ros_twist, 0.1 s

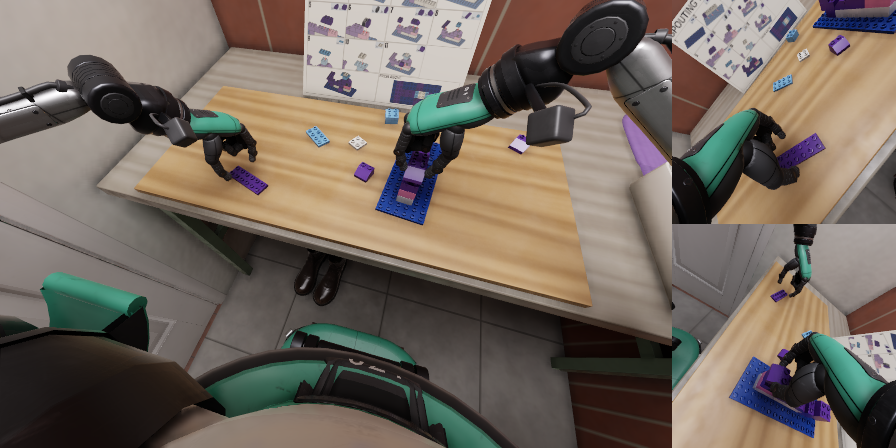R 436 -29 118, 1 0 -100, 16 99 0, 15, tips 17 26 125, 17 67 126, 6 45 63, -10 43 56, -22 42 51. L 418 314 61, -6 2 -100, -92 39 6, 32, tips 15 -14 124, 15 -79 125, 6 -44 74, -10 -40 66, -21 -39 59. Base. Camera 141 20 420, 46 16 -87, 25 -97 -4

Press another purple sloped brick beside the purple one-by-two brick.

right_twist: {linear: {x: -0.002, y: 0.003, z: -0.015}, angular: {x: 0.00, y: 0.00, z: 0.00}}
right_gripper: {position: 0.000}
right_thumb: {thumb_x: 0.000, thumb_y: 0.000, thumb_z: 0.000}
right_index: {index_x: 0.000, index_y: 0.000, index_z: 0.000}
right_middle: {middle_x: 0.000, middle_y: 0.000, middle_z: 0.000}
right_ring: {ring_x: 0.000, ring_y: 0.000, ring_z: 0.000}
right_little: {little_x: 0.000, little_y: 0.000, little_z: 0.000}
left_twist: {linear: {x: 0.000, y: 0.000, z: 0.000}, angular: {x: 0.00, y: 0.00, z: 0.00}}
left_gripper: {position: 0.032}
left_thumb: {thumb_x: 0.000, thumb_y: 0.000, thumb_z: 0.000}
left_index: {index_x: 0.000, index_y: 0.000, index_z: 0.000}
left_middle: {middle_x: 0.000, middle_y: 0.000, middle_z: 0.000}
left_ring: {ring_x: 0.000, ring_y: 0.000, ring_z: 0.000}
left_little: {little_x: 0.000, little_y: 0.000, little_z: 0.000}
cmd_vel: {linear: {x: 0.000, y: 0.000}, angular: {z: 0.00}}
